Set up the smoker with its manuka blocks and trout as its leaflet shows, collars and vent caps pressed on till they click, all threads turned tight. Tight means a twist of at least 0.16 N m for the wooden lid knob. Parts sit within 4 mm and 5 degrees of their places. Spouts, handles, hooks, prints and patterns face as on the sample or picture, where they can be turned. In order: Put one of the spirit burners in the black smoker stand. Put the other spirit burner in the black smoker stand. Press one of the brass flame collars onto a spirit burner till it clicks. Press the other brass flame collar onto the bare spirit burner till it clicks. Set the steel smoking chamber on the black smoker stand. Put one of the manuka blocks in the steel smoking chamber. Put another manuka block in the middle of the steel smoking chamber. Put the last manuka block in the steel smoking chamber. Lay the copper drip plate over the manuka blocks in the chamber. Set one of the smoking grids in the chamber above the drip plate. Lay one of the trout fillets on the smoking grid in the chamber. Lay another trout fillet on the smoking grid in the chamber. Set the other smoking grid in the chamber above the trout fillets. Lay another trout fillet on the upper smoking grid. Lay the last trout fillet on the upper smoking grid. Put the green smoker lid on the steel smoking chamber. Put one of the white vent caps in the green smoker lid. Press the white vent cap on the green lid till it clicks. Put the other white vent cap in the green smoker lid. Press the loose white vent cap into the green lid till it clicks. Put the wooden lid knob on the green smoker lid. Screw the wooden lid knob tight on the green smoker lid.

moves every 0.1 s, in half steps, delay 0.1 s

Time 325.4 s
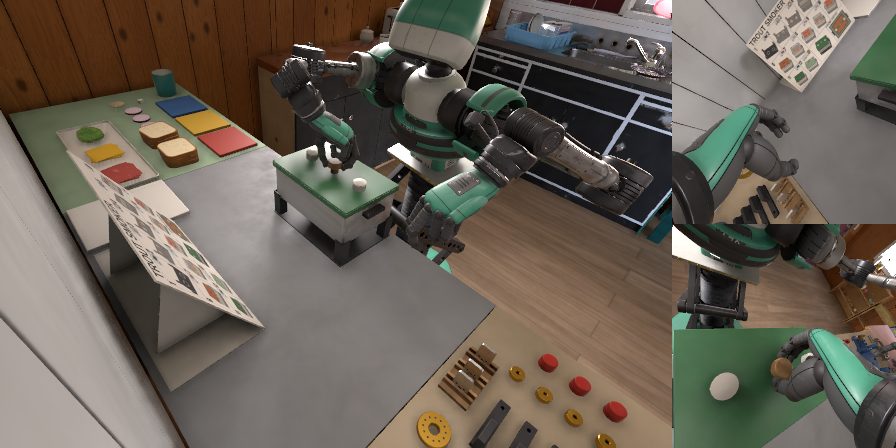C541 R508612435499600501598501479027t515527624i524569625m505569625r490540562l479539556e482580519 L549603363500600500595500533045t515483624i524423625m506424626r490460566l479461560e645591395

R499504498498620501500r500501497l500500498e472462604
R499504498498618501500i498485496r500501497l500500498
R499504498498614501500e509426568
R497504499498606501500
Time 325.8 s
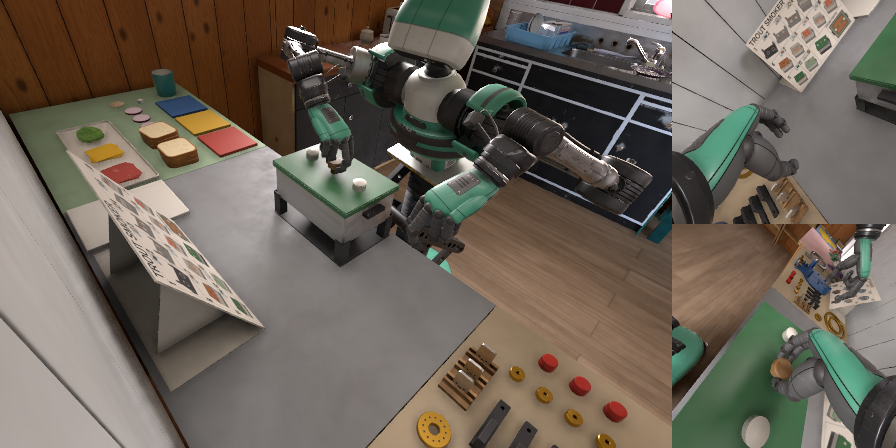C541 R508612435499600501549501413027t515527624i524569625m505569625r490541559l479540553e479569537 L550603363500600500595500533045t515483624i524423625m506424626r490460566l479461560e645592395

R496504498498574501500t503529489r500501498l500501498
R495504499498534501500
R494504497498510501500
Rt508529489r500501499l500501499
